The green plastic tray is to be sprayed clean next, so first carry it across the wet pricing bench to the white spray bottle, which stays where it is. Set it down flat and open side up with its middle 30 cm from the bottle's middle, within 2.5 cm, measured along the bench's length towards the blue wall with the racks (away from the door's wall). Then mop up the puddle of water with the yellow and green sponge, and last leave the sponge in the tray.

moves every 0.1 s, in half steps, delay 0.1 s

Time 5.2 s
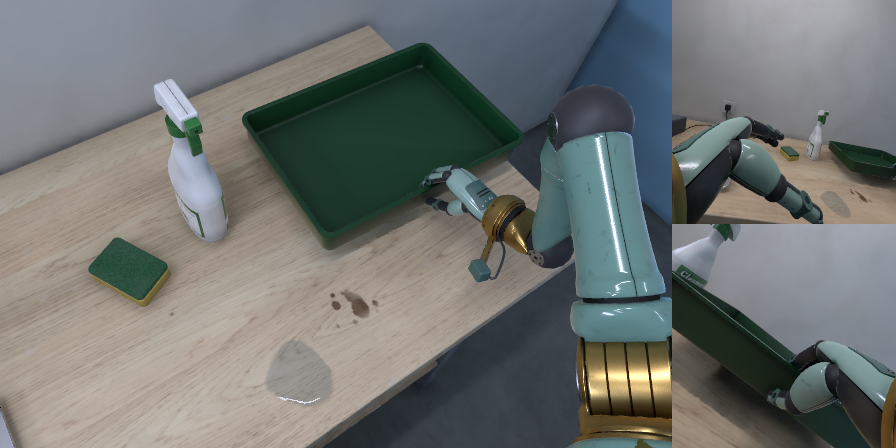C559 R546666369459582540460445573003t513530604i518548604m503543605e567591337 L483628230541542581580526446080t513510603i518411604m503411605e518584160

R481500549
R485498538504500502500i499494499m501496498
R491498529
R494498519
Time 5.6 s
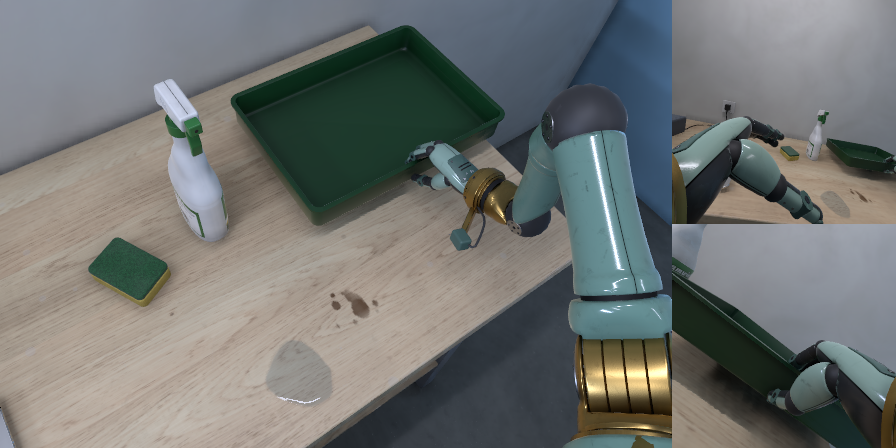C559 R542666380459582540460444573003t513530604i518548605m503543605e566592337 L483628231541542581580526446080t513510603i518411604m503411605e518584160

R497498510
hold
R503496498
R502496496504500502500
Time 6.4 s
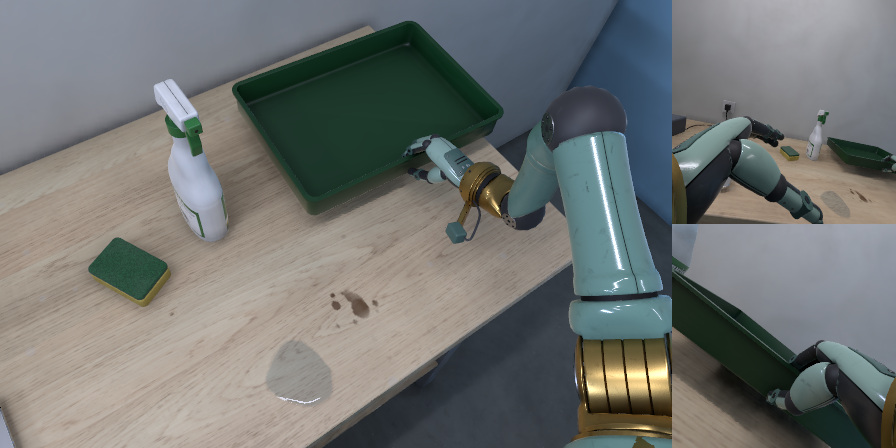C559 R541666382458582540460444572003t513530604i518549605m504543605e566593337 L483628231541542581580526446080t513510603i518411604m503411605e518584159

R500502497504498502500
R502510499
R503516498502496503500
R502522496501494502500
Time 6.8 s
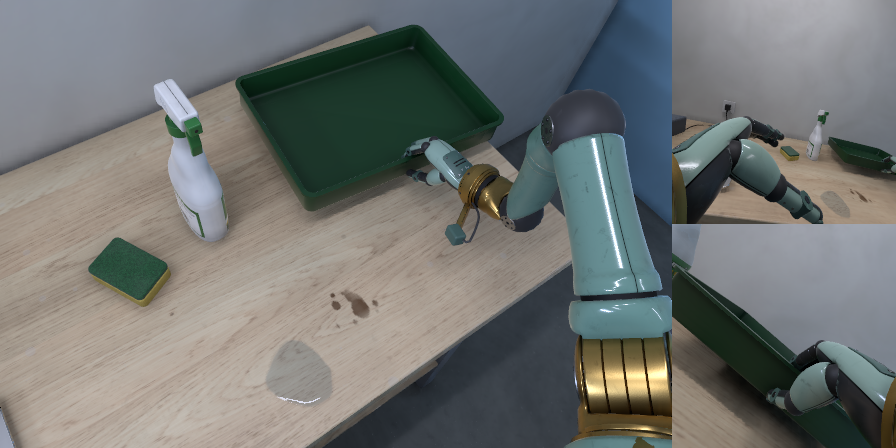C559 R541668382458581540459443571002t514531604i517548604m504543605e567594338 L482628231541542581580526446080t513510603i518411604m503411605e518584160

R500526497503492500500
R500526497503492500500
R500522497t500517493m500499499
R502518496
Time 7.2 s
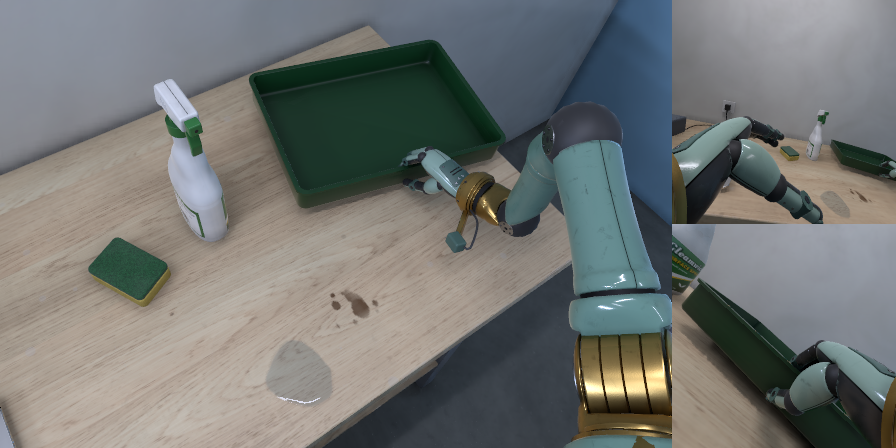C559 R540675382456581538455443569001t515531604i517548604m504542604e571601340 L483628231541542581580526446080t513510603i518411604m503411605e518584160

R503514498
R503514498
R502510496
Rt499516494
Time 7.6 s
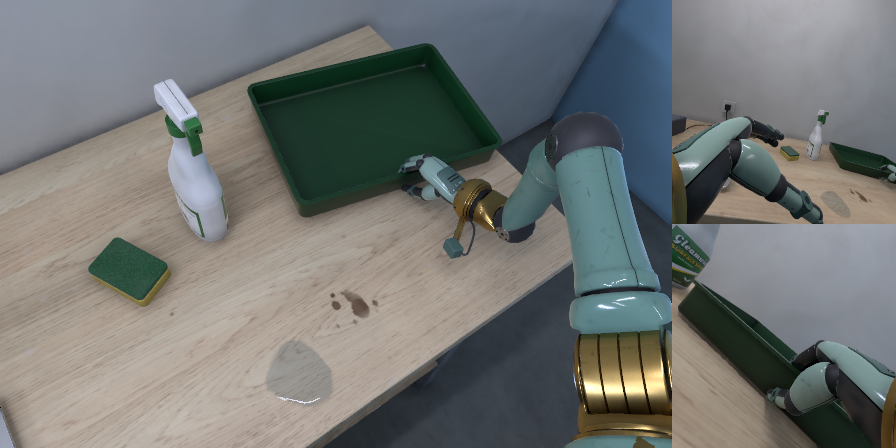C559 R541679382456581538455443569001t514531604i517548604m504542604e572604341 L483628230541542581580526446080t513510603i518411604m503411605e518584160

hold
R503498498
hold
R503496498501496502500
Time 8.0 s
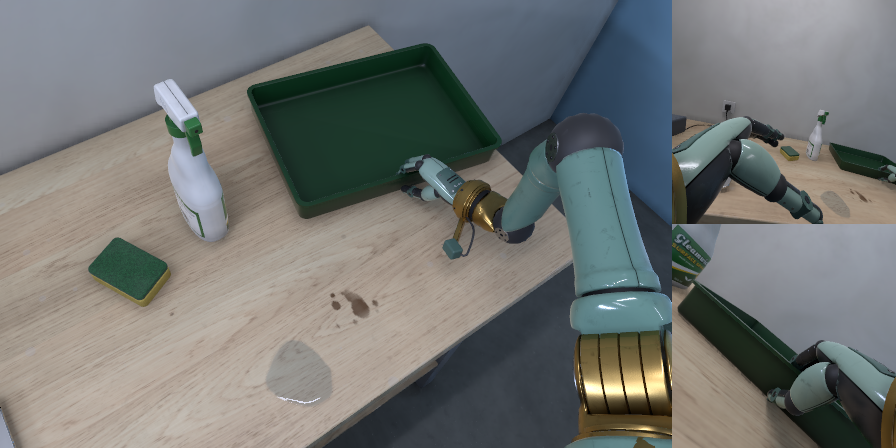C559 R540679382456581538455443569001t514531604i517548604m504542604e573605341 L483628230541542581580526446080t513510603i518411604m503411605e518584160

R503490498501492502500
R503484498504490502500
R502484496504490502500
R502486496503488500500
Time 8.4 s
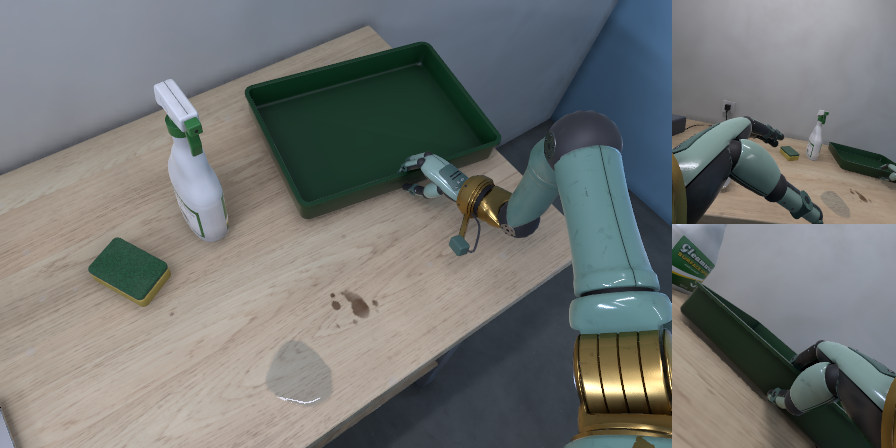C559 R541677382453581535451443567001t513531604i517548604m504542604e572604341 L483628231541542581580526446080t513510603i518411604m503411605e518584160

R503492498503488500500
R503498498504490502500
R502504499502490503500
R502508499501490502500
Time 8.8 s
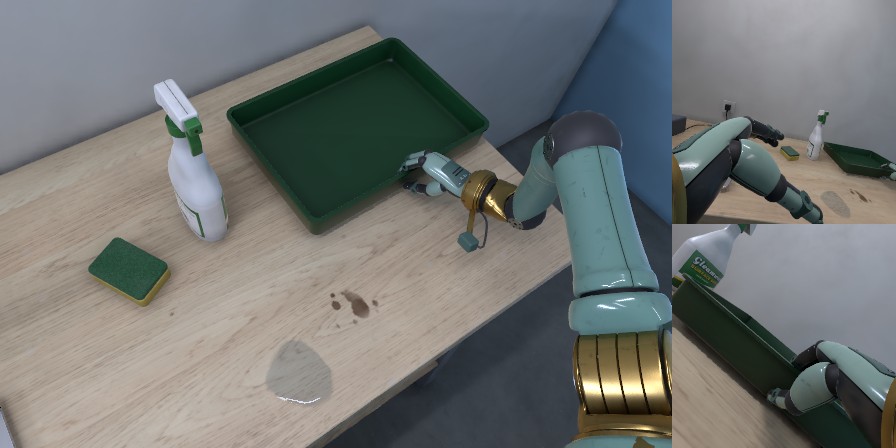C559 R541677382451581531446443562002t513531604i517548604m504543604e572604341 L482628230541542581580526446080t513510603i518411604m503411605e518584160

R503510498503490500500
R503508498504492502500
R502502496
hold
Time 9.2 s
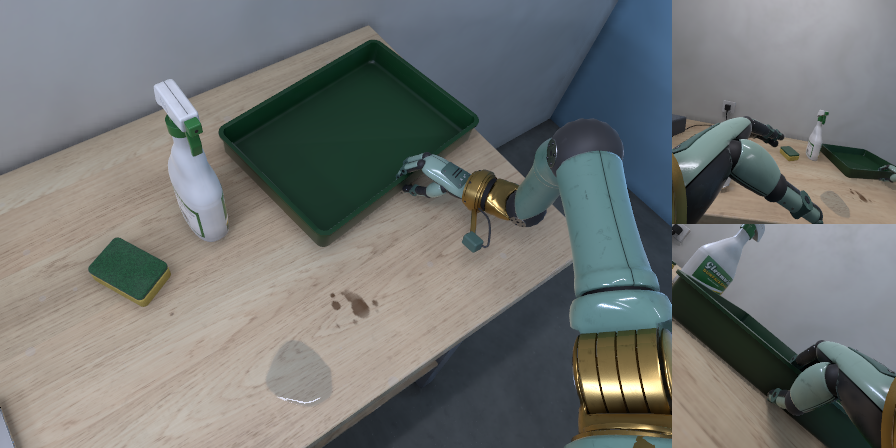C559 R541679382448581528442443558002t513531604i517548604m504543604e574607341 L483628231541542581580526446080t513510603i518411604m503411605e518584160

R502498496501500502500
hold
hold
R503490498501502502500
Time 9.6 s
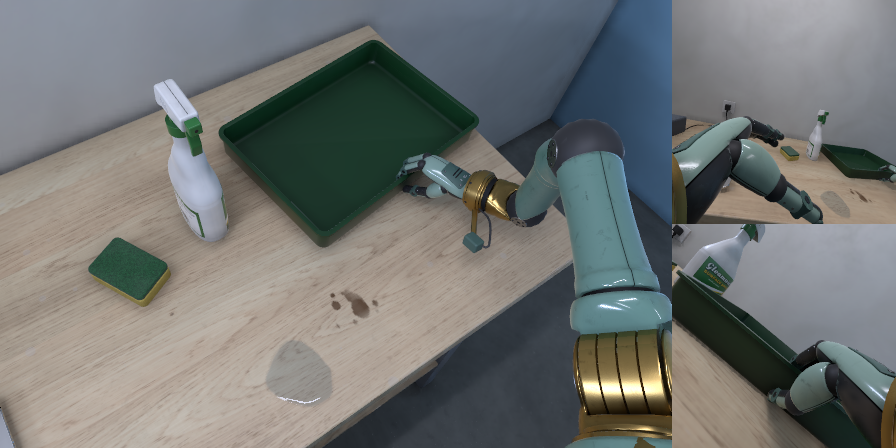C559 R541679382449581528442443558002t513531604i517548604m504543604e574607341 L482628231541542581580526446080t513510603i518411604m503411605e518584160

R503484498501506502500
R500482497502508503500
R502486496504508502500
R505496496503508500500
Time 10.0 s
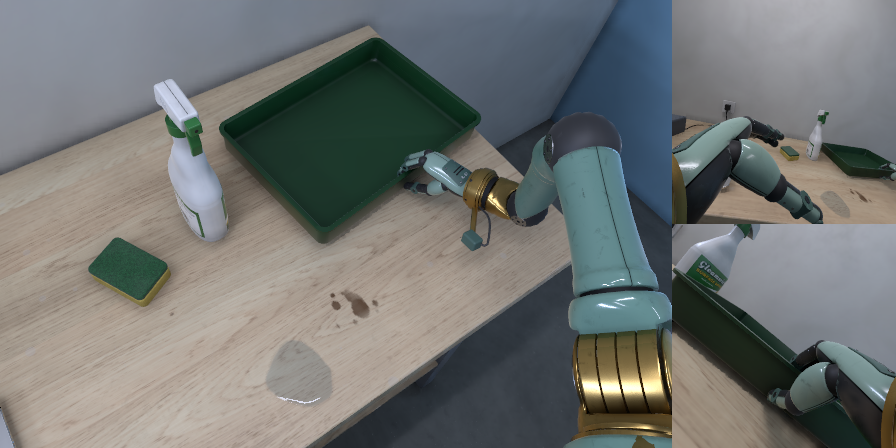C559 R541676382450581530445443561002t513531604i517548604m504543604e572604341 L483628231541542581580526446080t513510603i518411604m503411605e518584160

R502504496501508502500
R502508496502508503500t500517493m500497499
R503510498502506503500
R503506498501504502500
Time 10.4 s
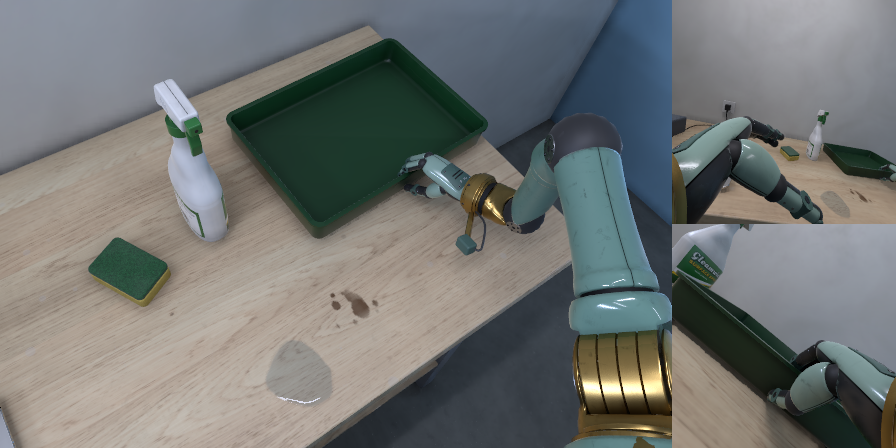C559 R541678382452581533448443564002t512531604i517548604m504543605e572605341 L483628231541542581580526446080t513510603i518411604m503411605e518584159

Ri501495499
hold
hold
R500498497t500512495i500495498m500498499
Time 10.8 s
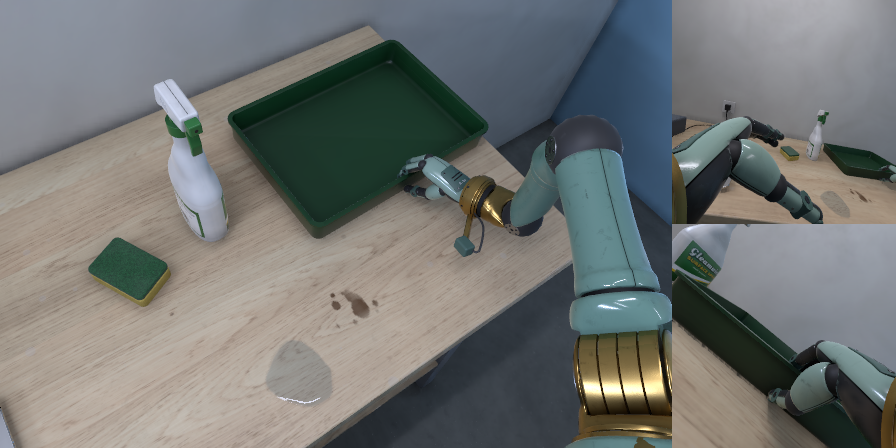C559 R541679382452581533449444565002t513532604i518549604m503543605e573605341 L483628230541542581580526446080t513510603i518411604m503411605e518584160

R500496497t500504499i500498500m500499500
R500494497t500499500i499501500m500501500
R502490496t500498500i499503500m500502500
R504482495500500500500t500498500i500503500m500504500
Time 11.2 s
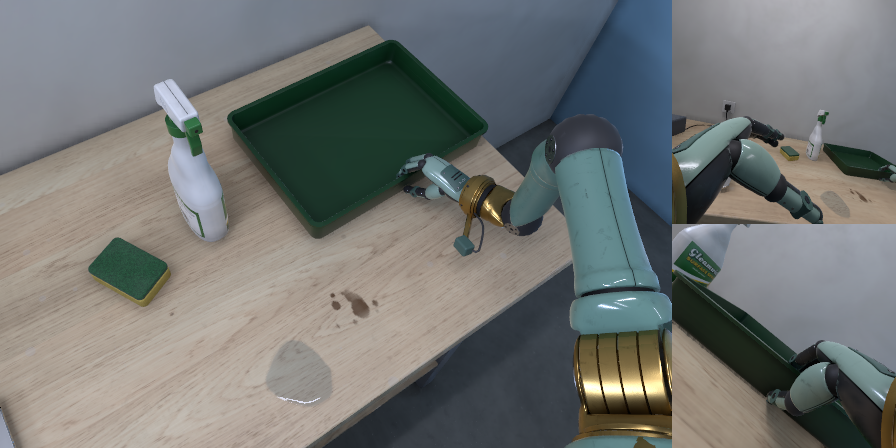C559 R541678382452581533449443565005t513529604i518550605m503544605e573605341 L483628231541542581580526446080t513510603i518411604m503411605e518584160

R504474495t500497500i500504500m500505500
R504460495t500489500i500513501m500516500
R502446496t500481500i500521501m500521500e479456488
R491432491t500474500i500527501m500524501
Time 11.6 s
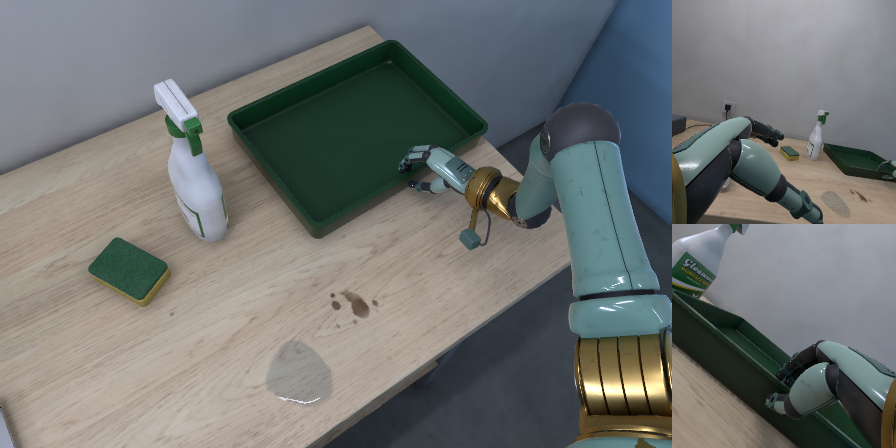C559 R542671381452581533449444565020t513523604i517558605m503554605e569600340 L483628230541542581580526446080t513510603i518411604m503411605e518584160

R479426481498504504500t500473500i500526499m500525501
R455446461491508509500t500479499m500524500
R432470443484512512500t500486498i500510498
R423484435482514513500
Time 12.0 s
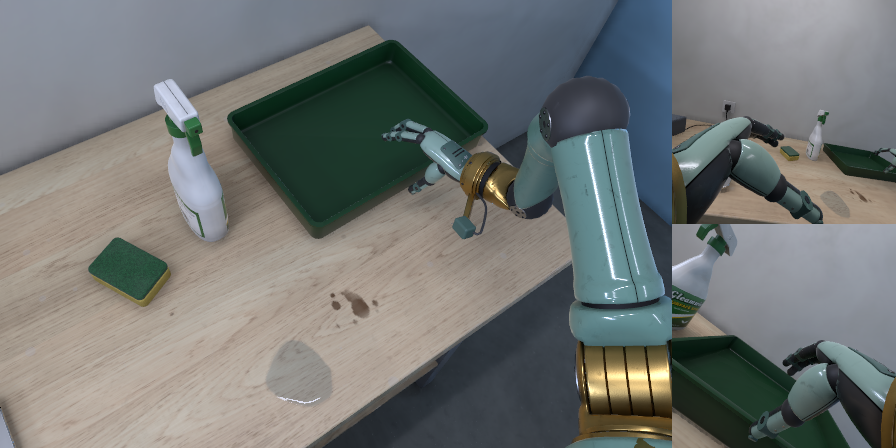C559 R534658376451581532454445570078t513494605i517586605m503584606e563587334 L483628230541542581580526446080t513510603i518411604m503411605e518584160

R422486433483514515500
R421488436483512515500
R421488436482512513500
R422488433482512513500
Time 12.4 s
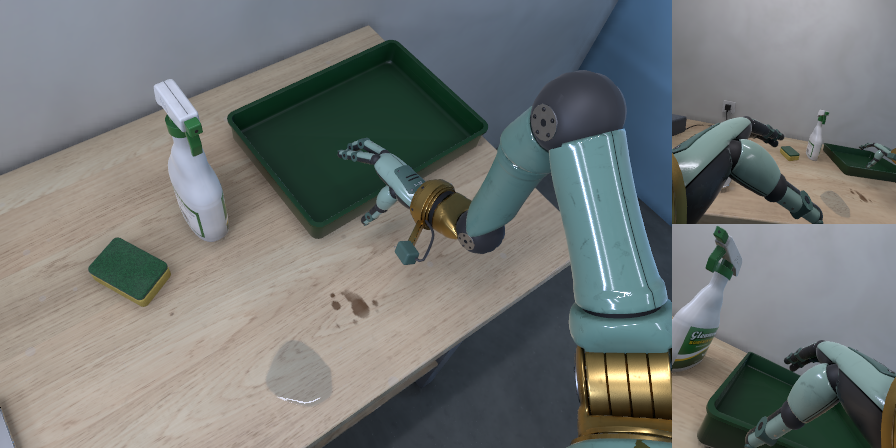C559 R516655362446580527468451581081t513490603i517589604m503589605e558581330 L482628230541542581580526446080t513510603i518411604m503411605e518584160

R422486433482514513500
R422486433483514515500
R422488433483512515500
R423488435481512514500
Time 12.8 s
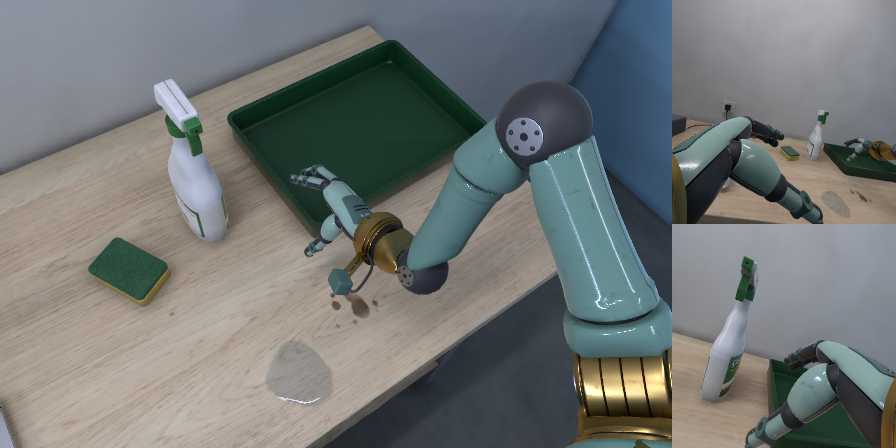C559 R495652345440577523484460590081t513490603i517589604m503589605e546580324 L482628230541542581580526446080t513510603i518411604m503411605e518584160

R423486435481514514500
R423486435482514513500
R422488433483512515500
R421488436482514516500
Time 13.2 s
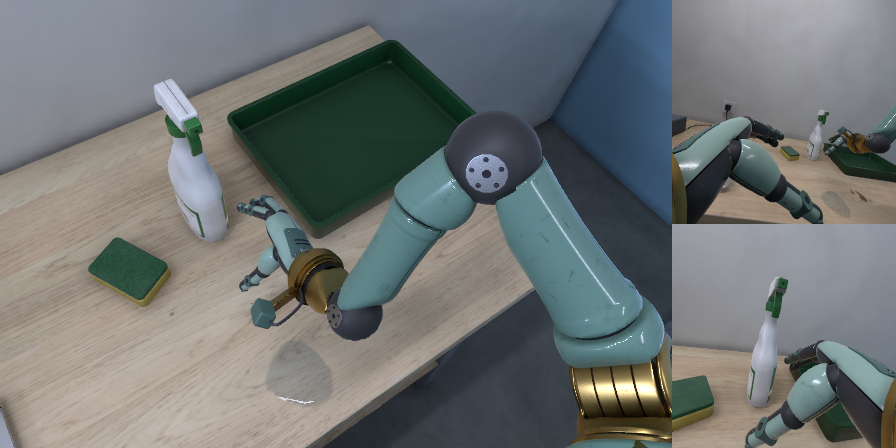C559 R480650333436574520496471596081t513490603i517589604m503589605e538581317 L482628230541542581580526446080t513510603i518411604m503411605e518584160

R419488443479514515500
R415488458479514515500
R413490479479516515500
R420492516483514515500
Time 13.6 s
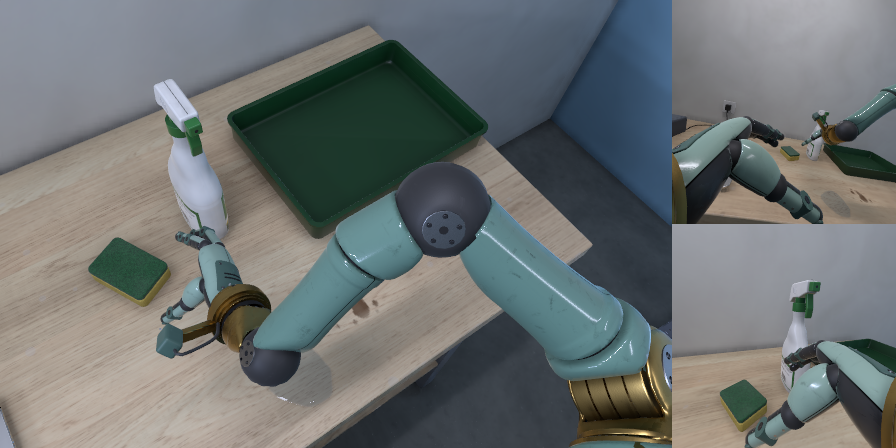C559 R460648322430570517510486598081t513490603i517589604m503589605e528585308 L482628230541542581580526446080t513510603i518411604m503411605e518584159

R431492548487510512500
R444494566490508510500
R459496569491506509500
R474496556495504506500
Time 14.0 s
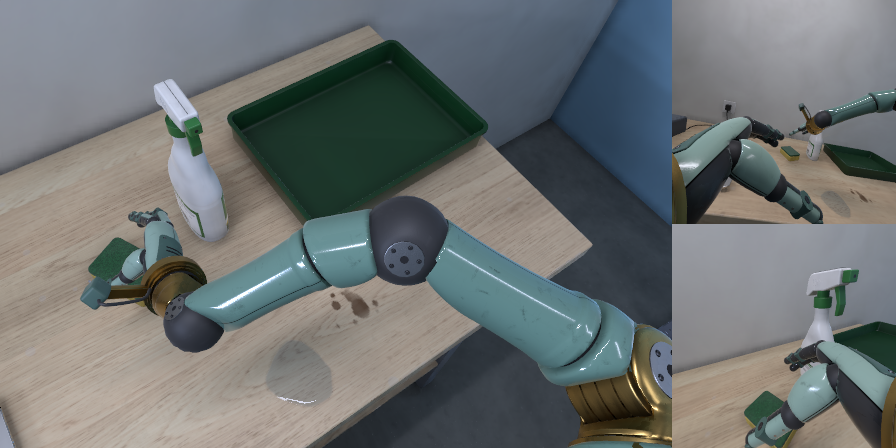C559 R445647331427566516519498598081t513490603i517589604m503589605e523594306 L482628230541542581580526446080t513510603i518411604m503411605e518584159

R485496538499504506500
R495496521
R503496508501500502500
hold
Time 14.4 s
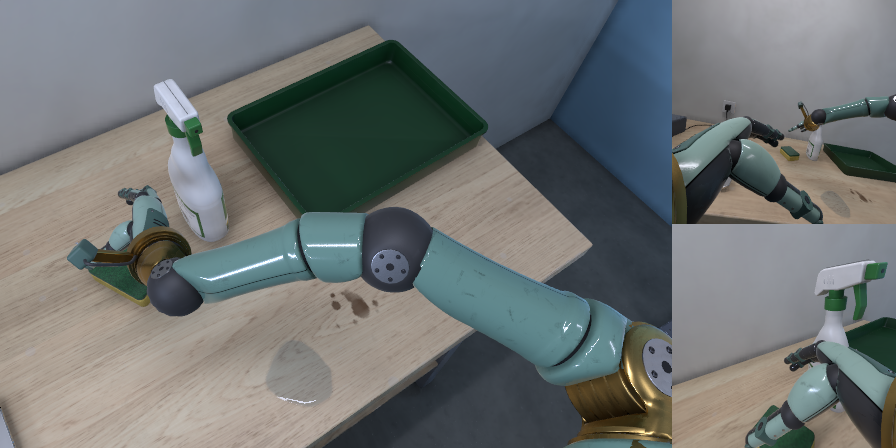C559 R441646337425564516521500598081t513490603i517589604m503589605e521600307 L482628230541542581580526446080t513510603i518411604m503411605e518584159

hold
R506500501
hold
hold
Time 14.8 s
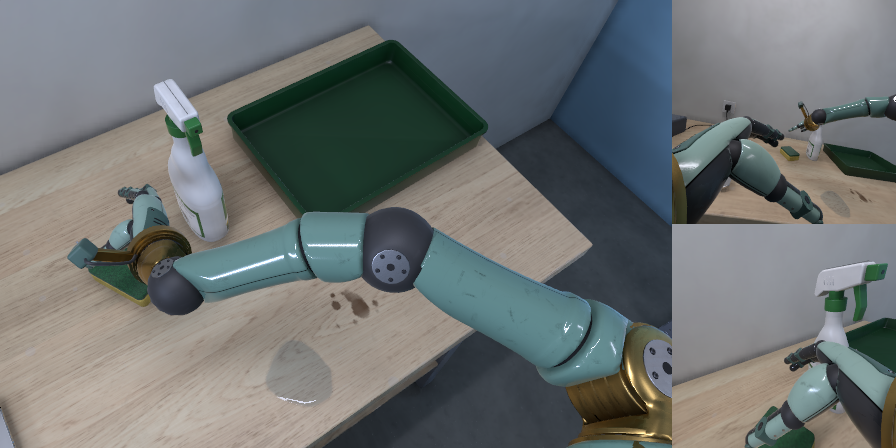C559 R441646338425564516521500598081t513490603i517589604m503589605e521600307 L482628230541542581580526446080t513510603i518411604m503411605e518584159

hold
hold
hold
hold
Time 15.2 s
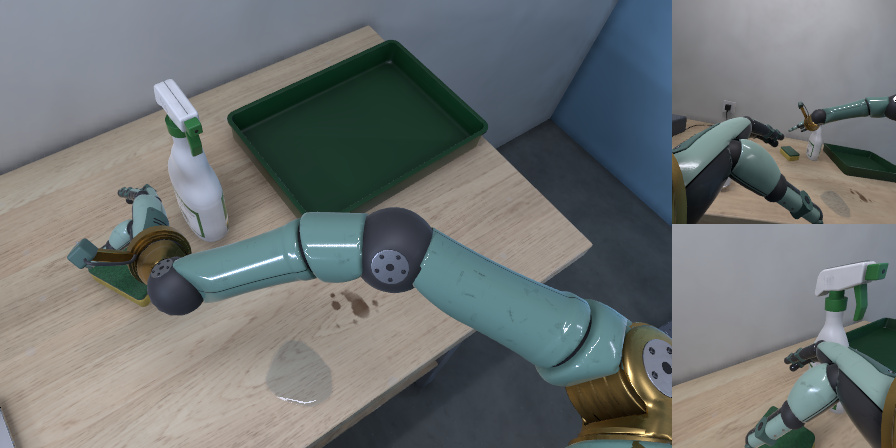C559 R441646338425564516521500598081t513490603i517589604m503589605e521600307 L482628230541542581580526446080t513510603i518411604m503411605e518584159

hold
hold
hold
hold
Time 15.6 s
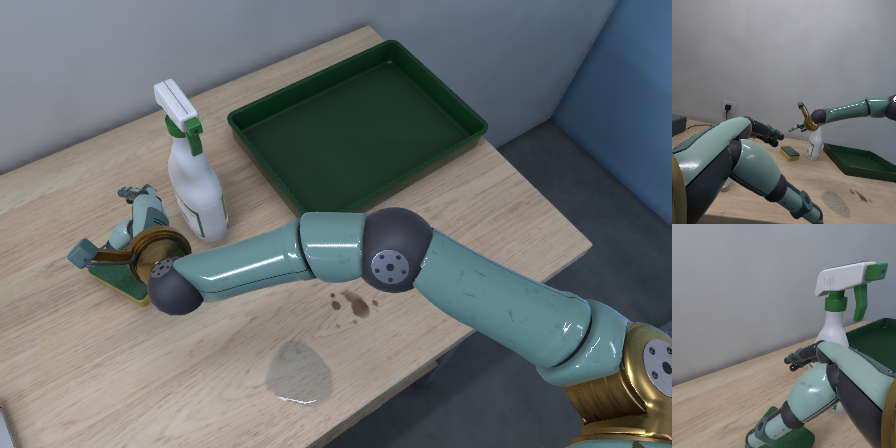C559 R441646338425564516521500598081t513490603i517589604m503589605e521600307 L482628230541542581580526446080t513510603i518411604m503411605e518584159

hold
hold
hold
hold
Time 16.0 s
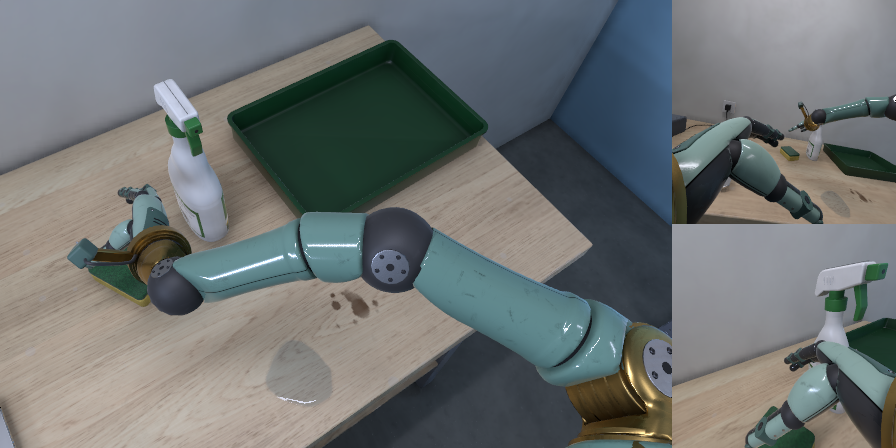C559 R441646338425564516521500598081t513490603i517589604m503589605e521600307 L482628230541542581580526446080t513510603i518411604m503411605e518584159

hold
hold
hold
hold
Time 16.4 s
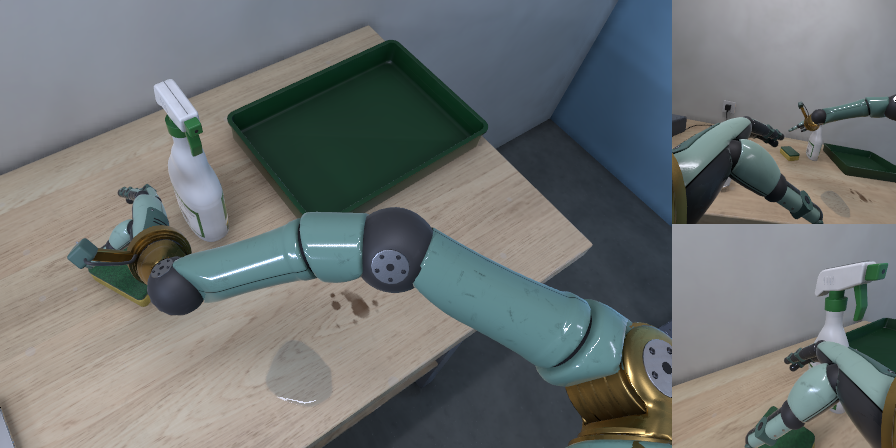C559 R441646338425564516521500598081t513490603i517589604m503589605e521600307 L482628230541542581580526446080t513510603i518411604m503411605e518584159

hold
hold
hold
hold
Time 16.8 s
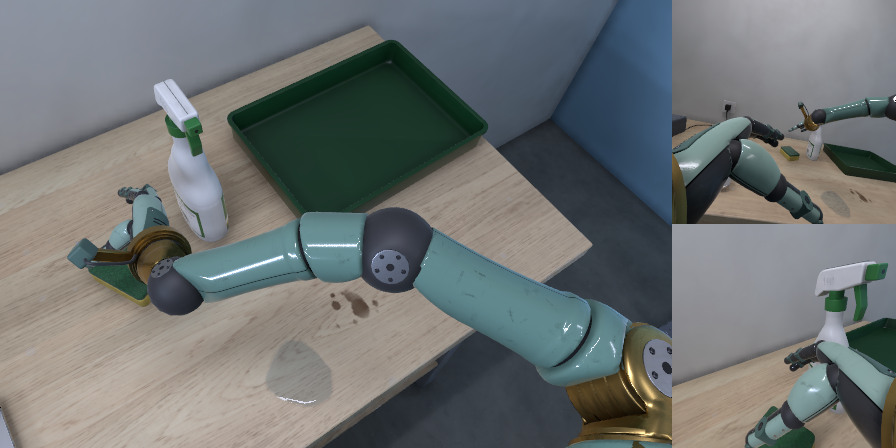C559 R441646338425564516521500598081t513490603i517589604m503589605e521600307 L482628230541542581580526446080t513510603i518411604m503411605e518584159

hold
hold
hold
hold
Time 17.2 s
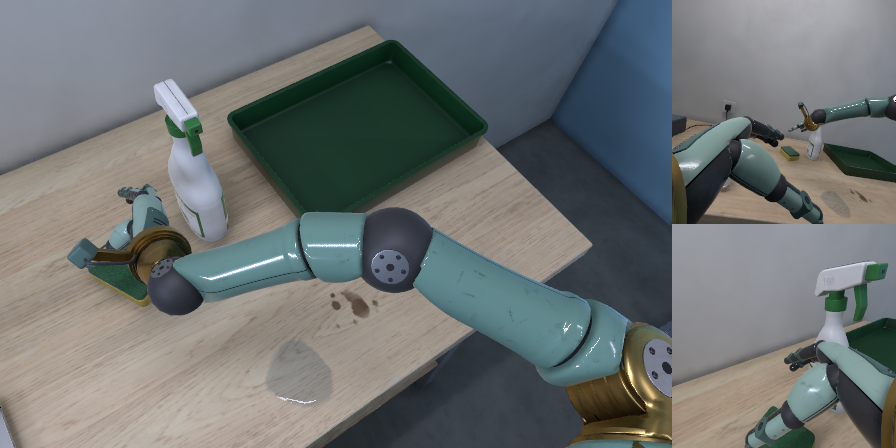C559 R441646338425564516521500598081t513490603i517589604m503589605e521600307 L482628230541542581580526446080t513510603i518411604m503411605e518584159

hold
hold
hold
hold
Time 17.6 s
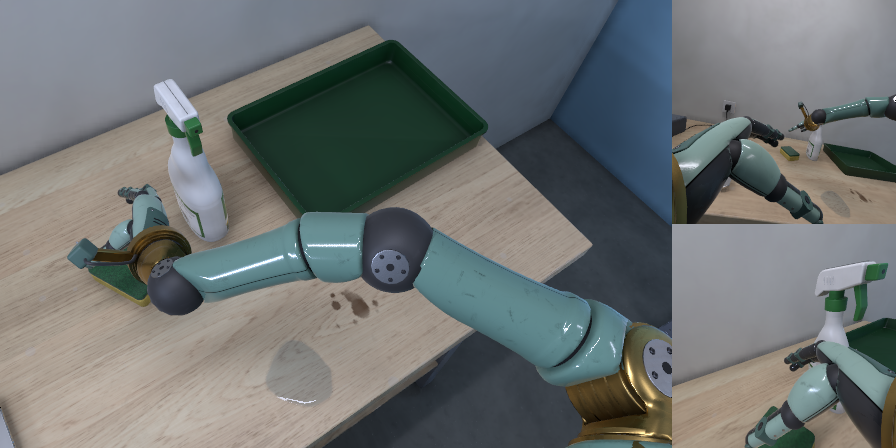C559 R441646338425564516521500598081t513490603i517589604m503589605e521600307 L482628230541542581580526446080t513510603i518411604m503411605e518584159

R507506500e496518498 L503506500e492510506
R507522500e496532498 L503522500e492524506
R506536501e495546496 L503536500e492538506
R504546499e494554495 L503546500e491548504
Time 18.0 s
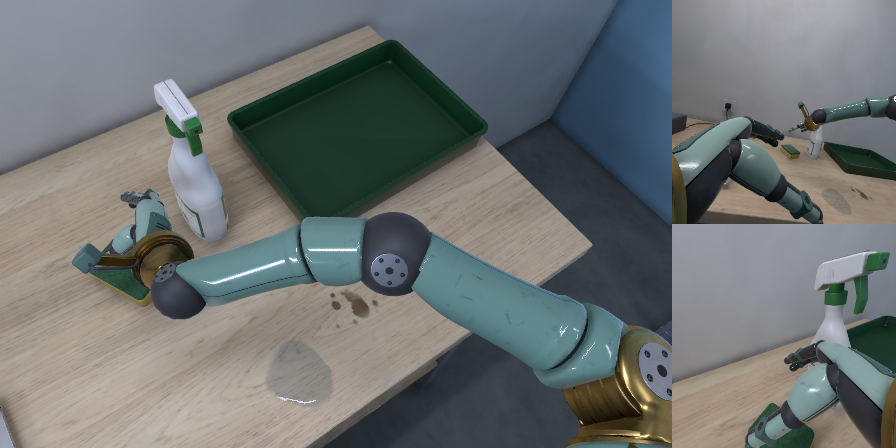C559 R441650338425564516521500598081t513490603i517589604m503589605e521602307 L482632230541542581580526446080t513510603i518411604m503411605e518586159

R504550499e494556495 L503550500e491550504
R504546499e496554495 L503546500e492546506
R507538500e498548497 L504538499e495542506
R507538500e498548497 L504538499e495542506
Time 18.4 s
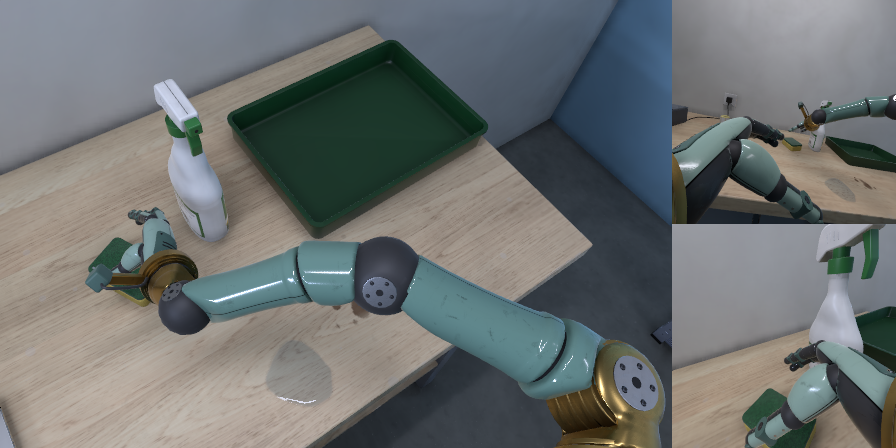C559 R440660337425564516521500598081t513490603i517589604m503589605e521612307 L482642230541542581580526446080t513510603i518411604m503411605e517596159

R507540500e496550495 L506540501e494544505
R506538498e496550495 L503538500e494542505
R504530499e498544497 L503530500e498536507
R506516501e498530497 L503516500e498524507
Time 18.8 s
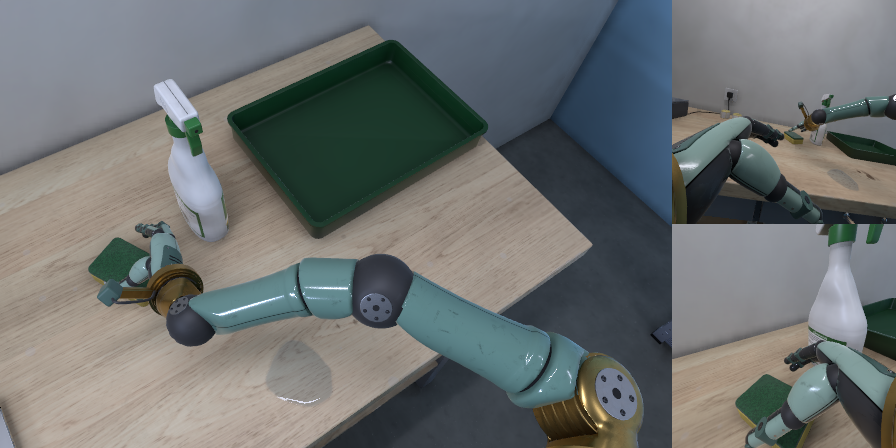C559 R441669337425564516521500598081t513490603i517589604m503589605e521621307 L482651230541542581580526446080t513510603i518411604m503411605e517605159

hold
hold
hold
hold
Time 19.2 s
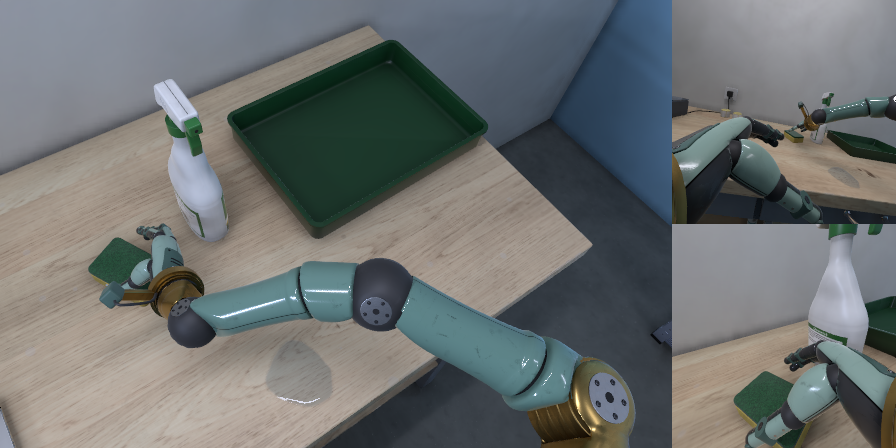C559 R441670338425564516521500598081t513490603i517589604m503589605e521623307 L482652230541542581580526446080t513510603i518411604m503411605e518607159

hold
hold
hold
hold
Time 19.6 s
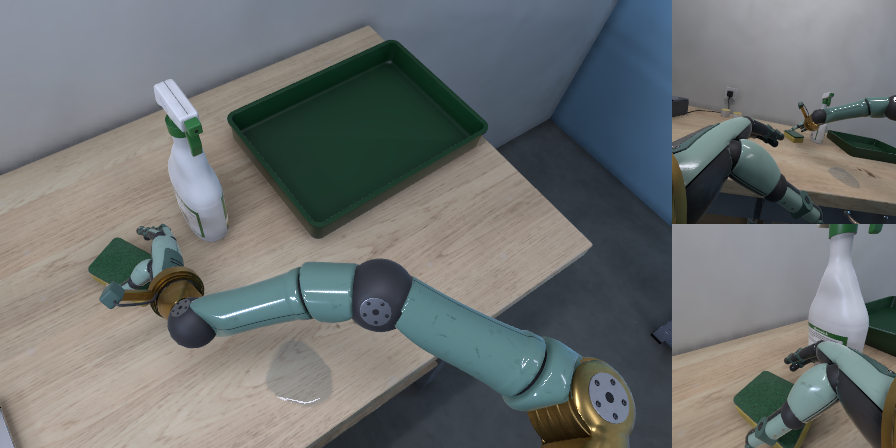C559 R441670338425564516521500598081t513490603i517589604m503589605e521624307 L482652230541542581580526446080t513510603i518411604m503411605e518607159

hold
hold
hold
hold
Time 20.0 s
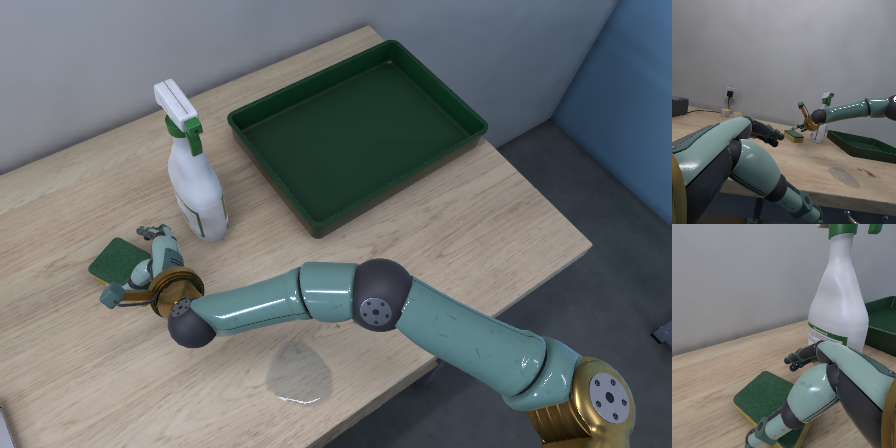C559 R441670338425564516521500598081t513490603i517589604m503589605e521624307 L482652230541542581580526446080t513510603i518411604m503411605e518607159

hold
hold
hold
hold
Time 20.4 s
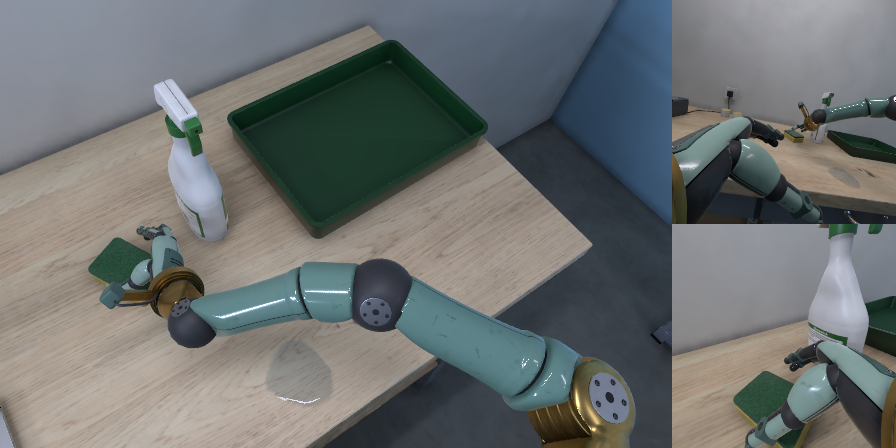C559 R441670338425564516521500598081t513490603i517589604m503589605e521624307 L482652230541542581580526446080t513510603i518411604m503411605e518607159

hold
hold
hold
hold
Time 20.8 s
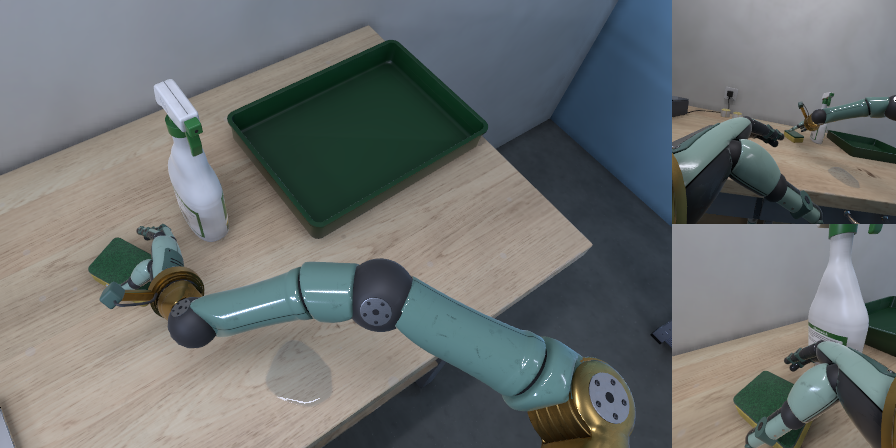C559 R441670338425564516521500598081t513490603i517589604m503589605e521624307 L482652230541542581580526446080t513510603i518411604m503411605e518607159

hold
hold
hold
hold
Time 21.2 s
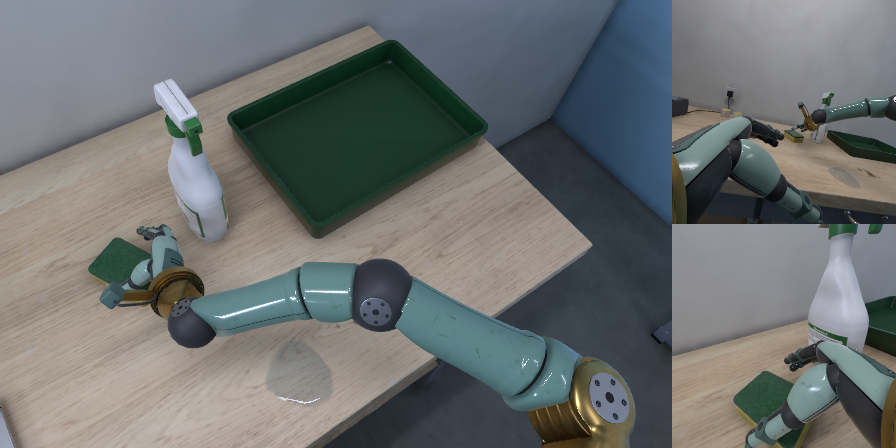C559 R441670338425564516521500598081t513490603i517589604m503589605e521624307 L482652230541542581580526446080t513510603i518411604m503411605e518607159

hold
hold
hold
hold
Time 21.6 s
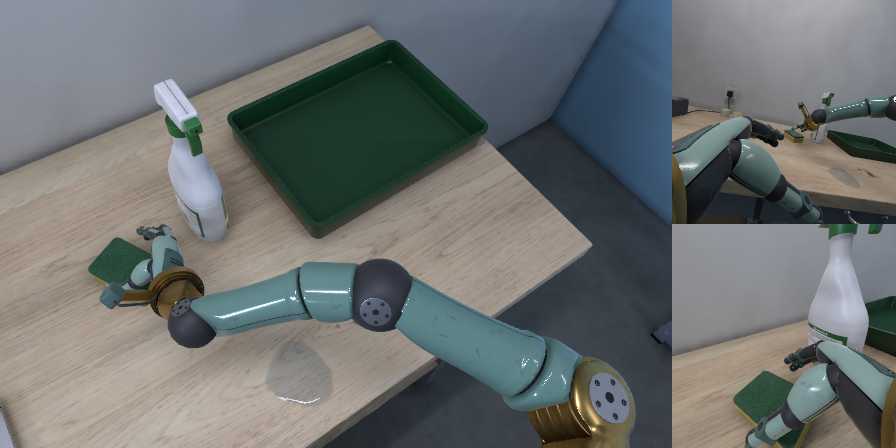C559 R441670338425564516521500598081t513490603i517589604m503589605e521624307 L482652230541542581580526446080t513510603i518411604m503411605e518607159

hold
hold
R504518499
R503536500
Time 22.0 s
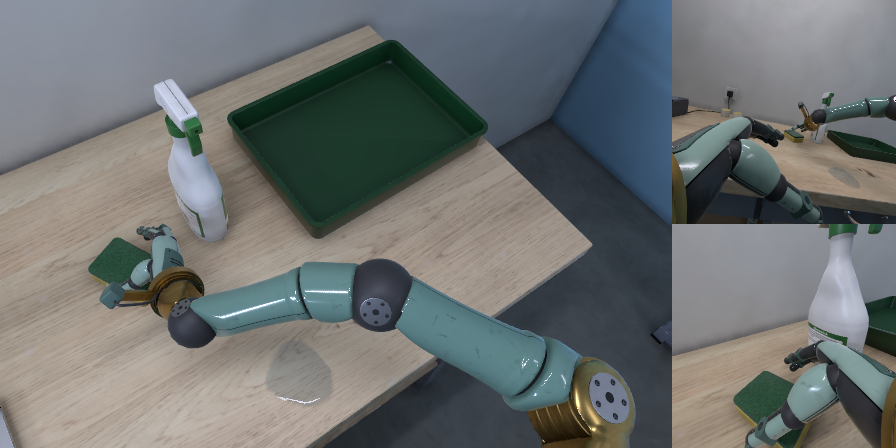C559 R441670338425564516521500598081t513490603i517589604m503589605e521624307 L482652230541542581580526446080t513510603i518411604m503411605e518607159

R501538502
R503532500
R504518499
hold
